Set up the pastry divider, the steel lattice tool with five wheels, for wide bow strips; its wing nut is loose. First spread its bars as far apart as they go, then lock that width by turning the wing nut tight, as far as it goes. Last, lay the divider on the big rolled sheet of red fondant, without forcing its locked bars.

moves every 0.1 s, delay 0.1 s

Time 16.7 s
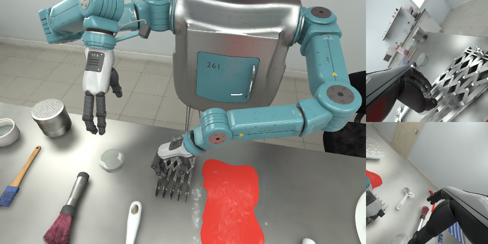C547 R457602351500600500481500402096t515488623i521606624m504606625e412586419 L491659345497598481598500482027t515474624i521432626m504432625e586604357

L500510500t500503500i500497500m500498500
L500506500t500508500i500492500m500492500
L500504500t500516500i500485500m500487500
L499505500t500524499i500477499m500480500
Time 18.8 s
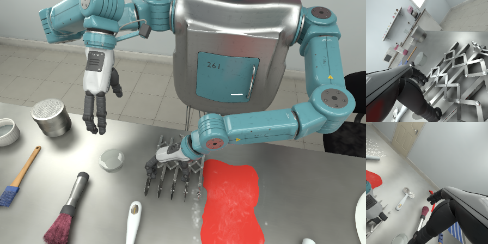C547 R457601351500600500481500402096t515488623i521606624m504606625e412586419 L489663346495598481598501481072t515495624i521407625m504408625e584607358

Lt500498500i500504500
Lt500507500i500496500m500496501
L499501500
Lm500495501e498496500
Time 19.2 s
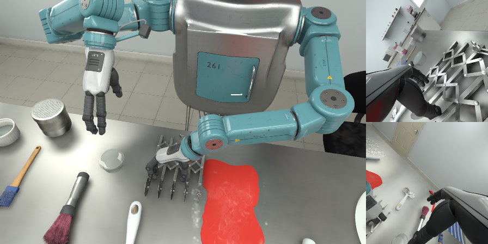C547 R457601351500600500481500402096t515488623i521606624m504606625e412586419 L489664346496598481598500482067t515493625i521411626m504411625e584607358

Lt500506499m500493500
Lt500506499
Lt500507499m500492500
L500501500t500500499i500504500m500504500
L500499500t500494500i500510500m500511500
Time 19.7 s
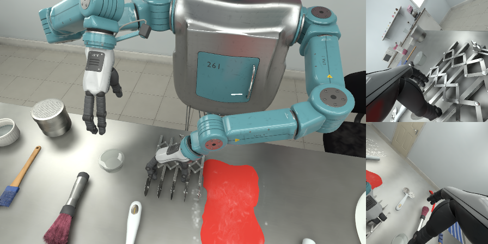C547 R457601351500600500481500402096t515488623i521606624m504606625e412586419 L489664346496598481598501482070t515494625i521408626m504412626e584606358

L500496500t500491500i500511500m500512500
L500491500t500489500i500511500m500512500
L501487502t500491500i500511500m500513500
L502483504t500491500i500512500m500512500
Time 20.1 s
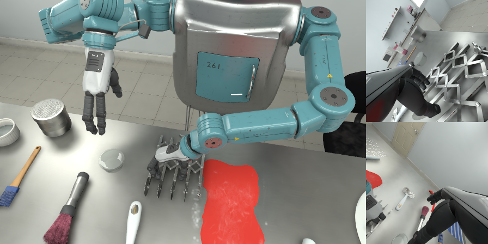C547 R457602351500600500481500402096t515488623i521606624m504606625e412586419 L489663346496598481598500481053t515488625i521418626m504422626e584605358

L502483509501495500500t500490500i500513500m500506500
L503485514502488501500t500490500i500506500m500503500
L505488518503484501500t500495500i500505500
L506491519503483501500t500499499i500503499m500502499
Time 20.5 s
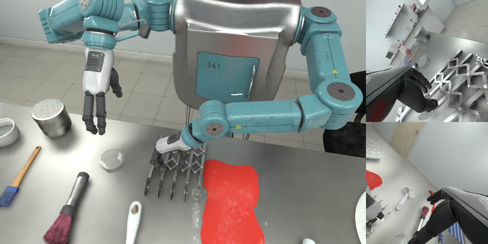C547 R457602351500600500481500402096t515488623i521606624m504606625e412586419 L490655350497598482599501490026t515475625i521434626m504434626e586601357

L505493520503482501500t500498500i500502500m500501500
L505495521504482501500t500498500e499496500
L505496522504482501500e498497500
L506498522504482501500
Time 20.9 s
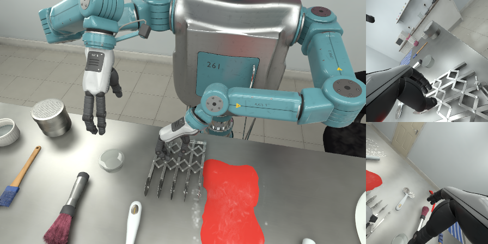C547 R457602351500600500481500402096t515488623i521606624m504606625e412586419 L492652358500599486599502516021t515472625i521436626m504436626e588599357

L506498521503482501500
L505499521503482501500
L505500522504482501500
L506501522504482501500
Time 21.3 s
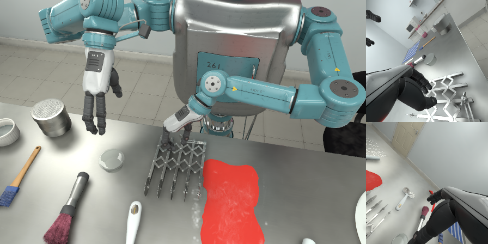C547 R457602351500600500481500402096t515488623i521606624m504606625e412586419 L495651368501600491591503541021t515471625i521436626m504436626e586600357

L506501521503482501500
L506502521503483500500
L505504520503483500500e484505504
L505507518503483501500e484506505
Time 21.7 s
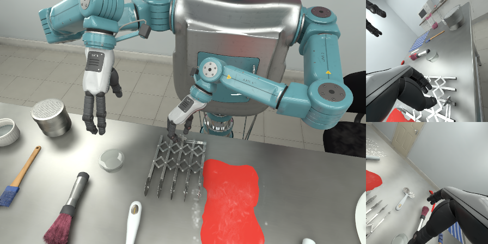C547 R457602351500600500481500402096t515488623i521606624m504606625e412586419 L497652377501600496577502563021t515471625i521436626m504436626e580603358

L504506513502488501500
L502503507501494500500
hold
hold
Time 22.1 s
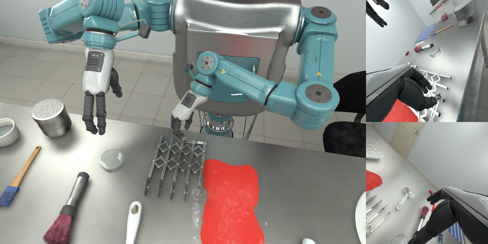C547 R457602351500600500481500402096t515488623i521606624m504606625e412586419 L499654383500600499565501576021t515471625i521436626m504436626e576605360

hold
hold
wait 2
L499507499
L499513498
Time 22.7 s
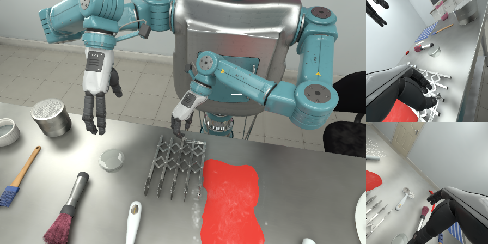C547 R457602351500600500481500402096t515488623i521606624m504606625e412586419 L498654382500600499565500576021t515471625i521436626m504436626e575605360

L500515498
L500514499
L500512500
L500508500
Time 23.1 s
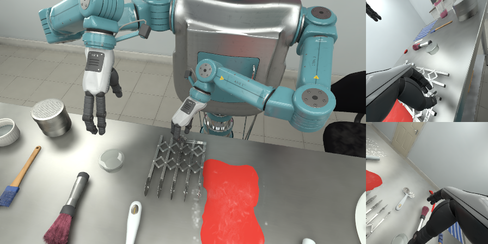C547 R457602351500600500481500402096t515488623i521606624m504606625e412586419 L498660382500600499565500576021t515471625i521436626m504436626e576609361

L500505499
hold
L500500500
Lt500496500i500504500m500504500
Lt500494500i500507500m500506500
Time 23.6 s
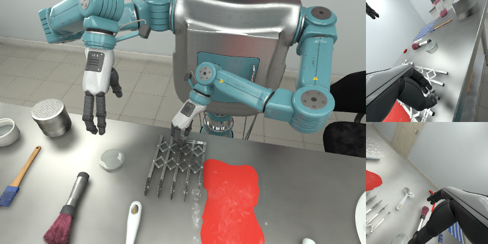C547 R457602351500600500481500402096t515488623i521606624m504606625e412586419 L498662382500600499565500576021t515471625i521436626m504436626e576610361

Lt500494500m500506500
Lt500494499i500507499m500506499
Lt500494499i500507499m500506499
Li500506500m500506500
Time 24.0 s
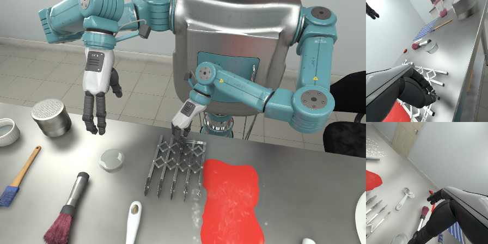C547 R457602351500600500481500402096t515488623i521606624m504606625e412586419 L498662382500600499565500576007t516465625i521443626m504443626e576610361

Lt499501500i500500499m500505500
Lt500497499i500504498m500501499
Lt501488496i499508496m500502497
Lt502482494i499511496m500503497
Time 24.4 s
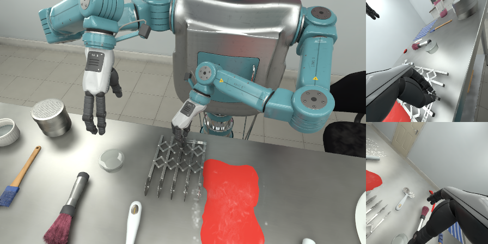C547 R457602351500600500481500402096t515488623i521606624m504606625e412586419 L498662382500600499565500576003t515464624i521446625m504447626e576610361

L500500500500502500500t501487495i499508497
L500500500500510500500t501488496i500509497
L500500500500520500500
L500500499501530500500e523488492
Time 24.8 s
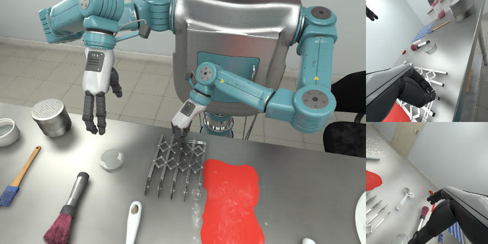C547 R457602351500600500481500402096t515488623i521606624m504606625e412586419 L498662382500600499569500572000t516462624i521446625m504447624e577610360

L500501500501537500500
L500500500500540500500t501487495
L500501500500540500500t501485494i499510495m501504498
L500501500501540500500t501483493i498512495e509479497
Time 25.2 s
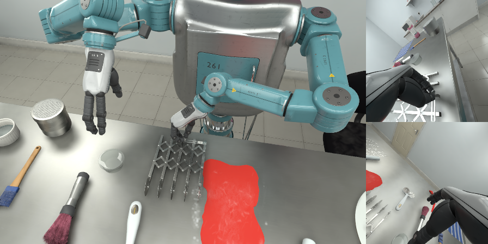C547 R457602351500600500481500402096t515488623i521606624m504606625e412586419 L498662382501600500595499530000t516462624i522447625m504447624e587604357

L500500500501539500500t501482493m500505498
L500500500500538501500m500505498
L499500499500537501500i500513494
L499500499500538500500
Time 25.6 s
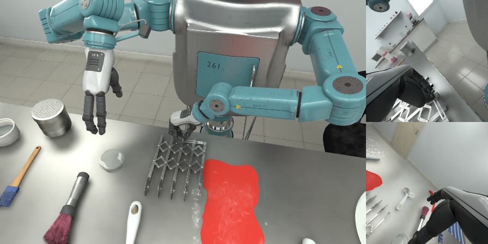C547 R457601351500600500481500402096t515488623i521606624m504606625e412586419 L499662382501600500596499474000t516461623i520446626m504447624e589597356

L499500500500540500500
L500500501501541500500
L500500501501541500500
L500500502500541500500
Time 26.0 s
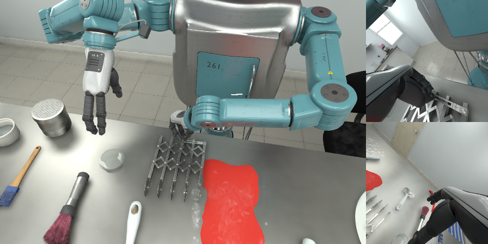C547 R457602351500600500481500402096t515488623i521606624m504606625e412586419 L498662381500600500567499426000t516461623i522446625m504447625e582604358

L500500502500541500500
L500501501500541499500e460498515
L500501501500541499500
L500500501499539499500
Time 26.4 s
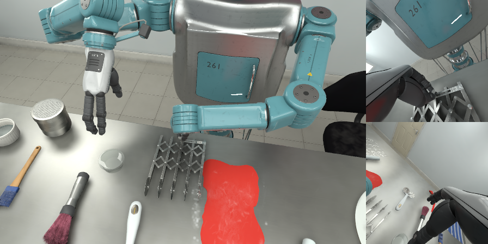C547 R457602351500600500481500402096t515488623i521606624m504606625e412586419 L498662382500600500515500401000t516461623i522446625m504446625e568607363

L501500501499534500500
L501501501499529499500
L501501501499524499500t500485494i498512495
L501501500500515499500t500493498i499506498m500501499
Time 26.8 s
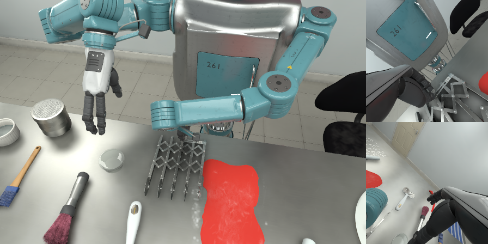C547 R457602351500600500481500402096t515488623i521606624m504606625e412586419 L498662382500600500465500406000t517461624i522445625m504448624e554605370

L501501500500507499500t499500500i500501500m500498501
Lt499501500i500500499m500497501
Lt498501499i500499499m500496501
Lt499501499i500499499m500496500
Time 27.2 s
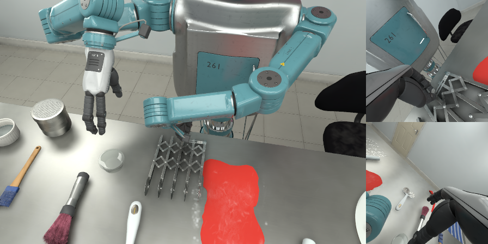C547 R457602351500600500481500402096t515488623i521606624m504606625e412586419 L498662382500600500452500412003t518463624i522444626m504447625e551605373

Lt499503500i500497500m500495500
Lt498507500i500493500m500493500
Lt498507501i499494500
Lt499503501i499497500
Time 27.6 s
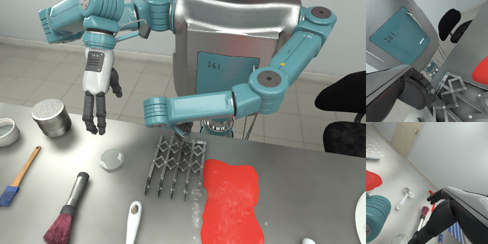C547 R457602351500600500481500402096t515488623i521606624m504606625e412586419 L498662382501600500452500412011t517466624i522440625m504441625e551605373

Lt499501500i499499500m500497500
L500495499t500501500i499498500m500497500e500493499
L499488497t500502500
L499483496
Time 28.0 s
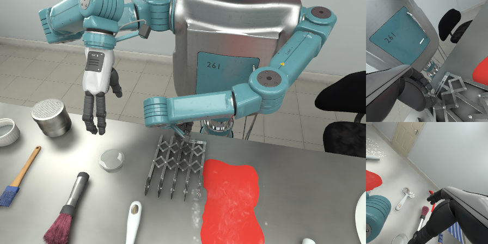C547 R457602351500600500481500402096t515488623i521606624m504606625e412586419 L498661382501600500452500412019t515470624i521436625m504436625e551604372

L499482497
L500487498
hold
hold
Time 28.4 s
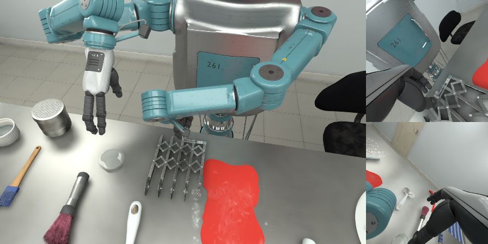C547 R457602351500600500481500402096t515488623i521606624m504606625e412586419 L498654380501600500452500412022t515472624i521435625m504435625e551600372

hold
Li500499500
Lt500506501i500492502m500505497
Lt499519502i498478502m501517483
Lt500530501i496471501m501522465
Lt501531498i495472497m501514459
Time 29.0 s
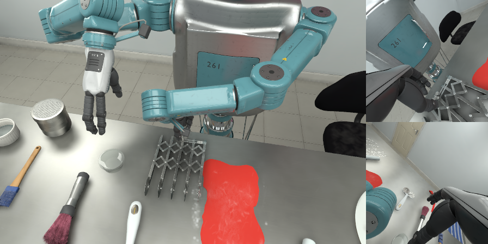C547 R457602351500600500481500402096t515488623i521606624m504606625e412586419 L498654380501600500452500412035t515484626i520419628m505448613e551600372

Lt501523496i498481496
Li498491497m501499486
Lm501500494
hold
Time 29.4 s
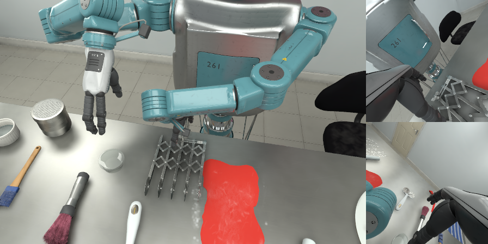C547 R457602351500600500481500402096t515488623i521606624m504606625e412586419 L498654380501600500452500412069t516511623i516397625m506456577e551600372

Lm500500498
hold
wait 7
L500498499499492502500t500496502i500502501
L500497498498485504500t500487502i500508501
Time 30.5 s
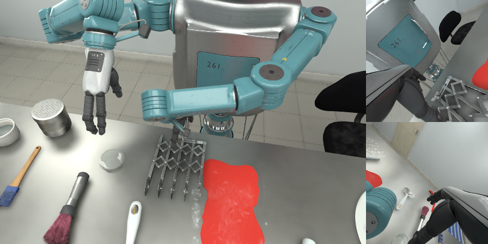C547 R457602351500600500481500402096t515488623i521606624m504606625e412586419 L498654380500600500454500411071t515512623i515396624m506456574e551600372

L501497497498482505500t500483501i500512501
L500497497498482505500i500513500
L500498496498482505500t500490500i500511500e524497486
L500499496498482505500t500489500i500511500
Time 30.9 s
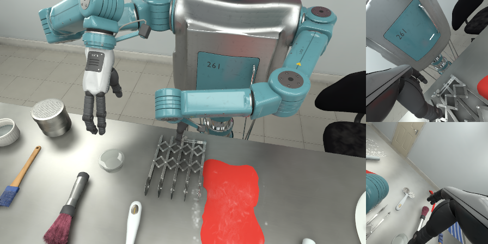C547 R457602351500600500481500402096t515488623i521606624m504606625e412586419 L498653379494600495478494403047t516495624i515410625m506456574e560601366

L500499496498482505500t500485500i500512500
L500499496498482505500i500511500
L500500496498482505500t500490500i500512500
L500500496498482505500t500492500i500511500
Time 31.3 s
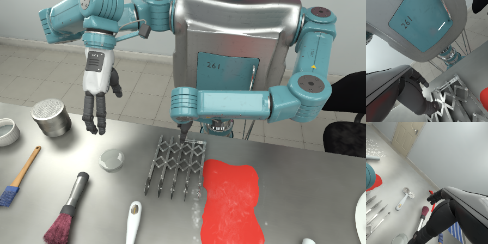C547 R457602351500600500481500402096t515488623i521606624m504606625e412586419 L498653377489599489506490401025t516481624i515425626m506456574e569600361

L500500496498482505500t500492500i500506500
L500500496498482505500t500497500i500504500
L500500496498482505500i500501500e519495495
L500500496497482505500t500496499i500507499m500500499
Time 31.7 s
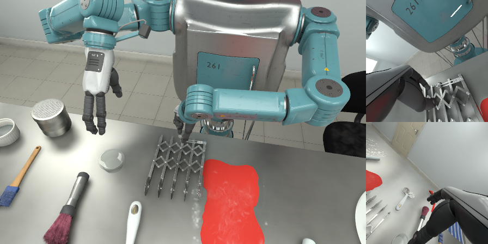C547 R457602351500600500481500402096t515488623i521606624m504606625e412586419 L497653375486597482533488406014t516473624i516433626m506456574e578600358

L499500497497482505500t500498500i500501500m500501500
L499501497498482505500t500495499i500505499m500500499
L500501496498482505500t500501500i500498500m500500501
L500501496498483505500
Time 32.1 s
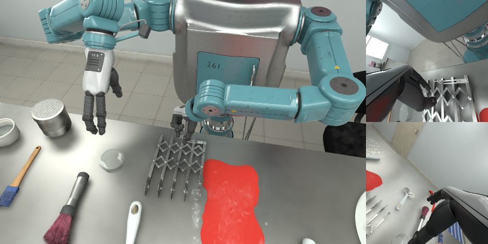C547 R457602351500600500481500402096t515488623i521606624m504606625e412586419 L497653373484595475557488419008t516470624i516437625m506457574e585598357

L499501496498483505500
L499501496498482505500
L499501497498482505500
L499502497498482505500
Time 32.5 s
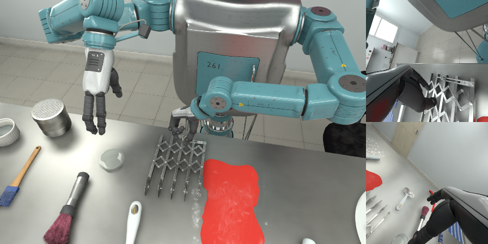C547 R457602351500600500481500402096t515488623i521606624m504606625e412586419 L497653371485593467577490437011t515472624i516435625m506457575e590596356

L499503497497481505500
L500503497497481504500
L499503497498482505500
L499503497498482505500
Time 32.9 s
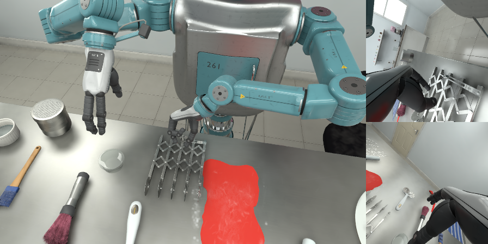C547 R457602351500600500481500402096t515488623i521606624m504606625e412586419 L497654370489591460592494460012t515472624i516435625m506457575e591597356

L499504498498482505500e496513502
L499504499498483505500
L500503500498489503500
L500501500
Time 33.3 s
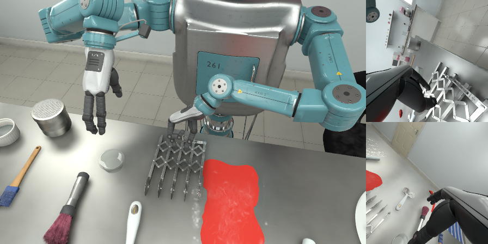C547 R457601351500600500481500402096t515488623i521606624m504606625e412586419 L496656369493589455599500484012t515472624i516435625m506457575e590603357

hold
hold
hold
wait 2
L499509497
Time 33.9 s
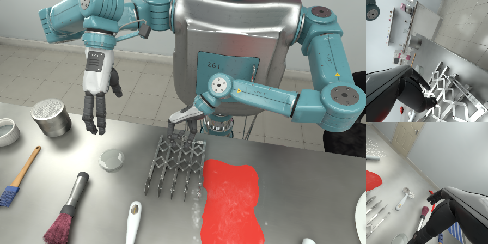C547 R457602351500600500481500402096t515488623i521606624m504606625e412586419 L496656369493589455599500486012t515472624i516435625m506457575e590604357

L499517493
L499520491
L499517491
L499514493
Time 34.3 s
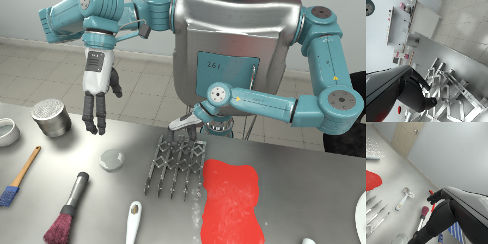C547 R457602351500600500481500402096t515488623i521606624m504606625e412586419 L496662366493589455599500486012t515472624i516435625m506457575e590608358

L499510495
L499506498
L500502499
hold
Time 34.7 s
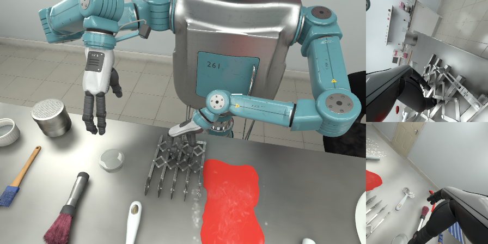C547 R457602351500600500481500402096t515488623i521606624m504606625e412586419 L496666364493589455599500486012t516472624i516435625m506457575e590610358

Lt500498500i500502500
Lt500496500i500504500
Li500504500
Lt500496500i500504500
Lt499497500i500505500
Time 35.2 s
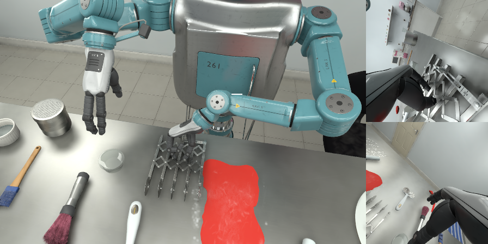C547 R457602351500600500481500402096t515488623i521606624m504606625e412586419 L496666364493589455599500485007t516469624i516438625m506457575e590610358

Lt499497500i500505500
Lt499497500i500505500
Lt500497500i501505500
Lt500496501i500501500
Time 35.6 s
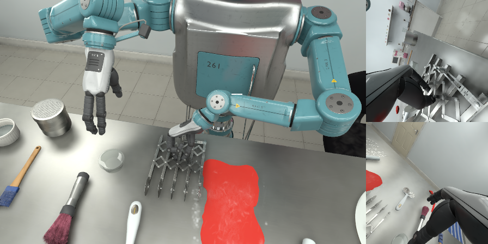C547 R457602351500600500481500402096t515488623i521606624m504606625e412586419 L496666364493589455599500486001t515466624i516442626m506457575e590610358

Lt500496500
Lt500495498i501509497m500500499
Lt502483492i504522491m500500497
Lt504471486i507533483
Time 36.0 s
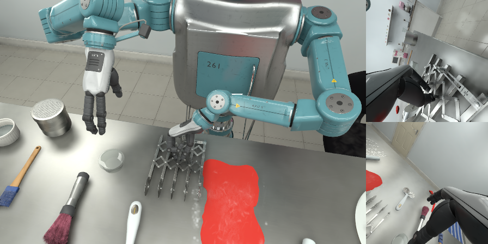C547 R457602351500600500481500402096t515488623i521606624m504606625e412586419 L496666364493589455599500486000t515463625i516443626m506457575e590610358

Lt503475488i505528486m500500497
Lt502482493i504520491m500500497
Lt502485495i503516494m500500497
Lm500500497
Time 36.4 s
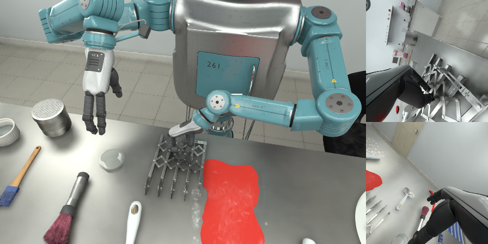C547 R457602351500600500481500402096t515488623i521606624m504606625e412586419 L496666364493589455599500486000t515463624i516446625m506456571e590610358

Lm500500497
Lt501483494i502519492m500500497
Lt501480492i502522490m500500497
Lt502476489i503525487m500500497
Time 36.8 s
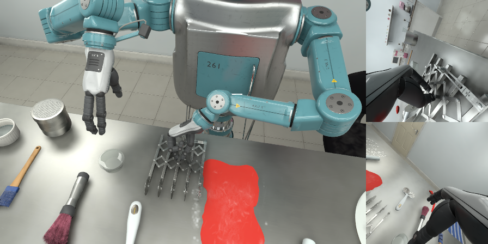C547 R457602351500600500481500402096t515488623i521606624m504606625e412586419 L496666364493589455599500486000t516463624i518446626m506456567e590610358

Lt502473487i503528485
L500497500499500500500t503473487m500499498
L500490500497500500500t503480492i504521491m500499498
L500483501495500501500t502483494i503517493
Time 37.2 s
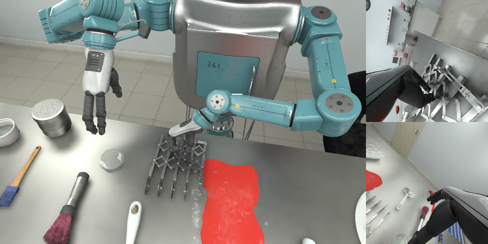C547 R457602351500600500481500402096t515488623i521606624m504606625e412586419 L496666364493589454599500486000t515463624i517446626m506456564e590610358

L499477502494500501500t502479492i504521491m500499499
L500476501494500500500t502476490i503525488
L500477501494500500500t502473488i502528485e496484497
L500483501496500501500t505470485i505530483e497488498
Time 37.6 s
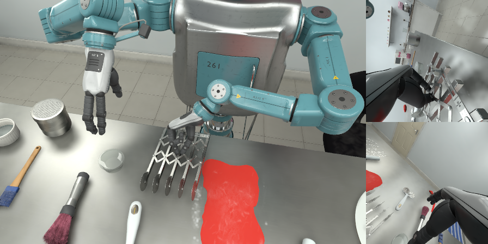C547 R457602351500600500481500402096t515488623i521606624m504606625e412586419 L496657364493585448599500486000t515463624i518446626m506455562e590606358

Lt505467483i506533480
L500497500499500500500t506467483
hold
hold
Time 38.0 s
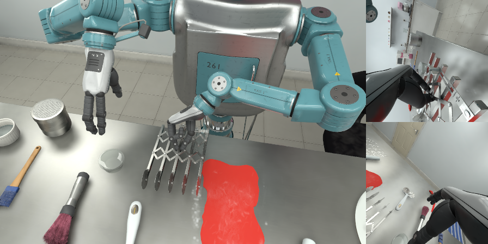C547 R457602351500600500481500402096t515488623i521606624m504606625e412586419 L496653364492583445599500486000t515463624i517447626m506455562e589603357

L508498494499499501500
L516498487498498502500
L524499480497497502500
L529499476497497502500
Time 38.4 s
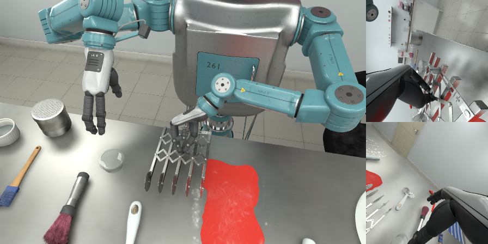C547 R457602351500600500481500402096t515488623i521606624m504606625e412586419 L499653362492582444599501487000t515463624i517447626m506455562e593604357

L534500473497496503500
L536501471497496503500e544500505
L536503470496496503500e542499508
L535504471496496503500e540500510
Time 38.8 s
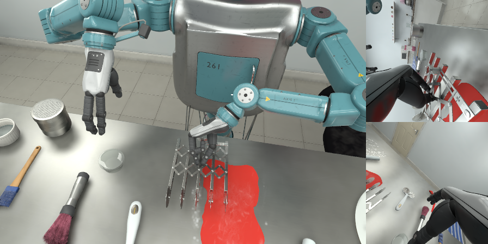C547 R457602351500600500481500402096t515488623i521606624m504606625e412586419 L513654350492580440600504492000t515463624i517447626m506455562e610604358

L532506474498497502500
L529507477499498501500
L523509480
L518511485
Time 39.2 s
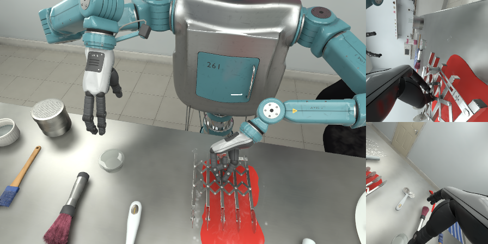C547 R457602351500600500481500402096t515488623i521606624m504606625e412586419 L526656339492578437600508496000t515463624i517447626m506455562e625604362

L512511490
L507511494
L503511498
L501509500
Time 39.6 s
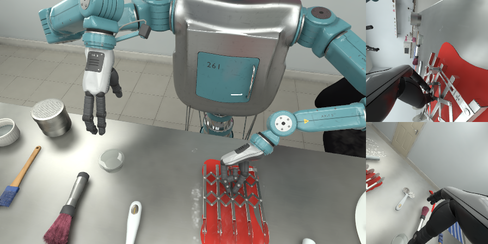C547 R457602351500600500481500402096t515488623i521606624m504606625e412586419 L532661334492577437600508497000t515463624i517447626m506455562e630606365

L500506501
L499505501t504474488i504525487
Lt501491497i501509497
Lt500501500i500499500
